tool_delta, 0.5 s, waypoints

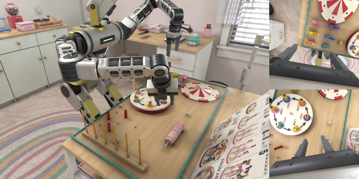R 126 412 620, 23 91 36, 97 -17 -19, 46. L 231 341 1063, 0 100 0, -56 0 -83, 110. Base. Camera 527, 0 50 87, 100 0 0

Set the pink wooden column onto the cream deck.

R393536512484511545500 L500500501500500500500 B500500500
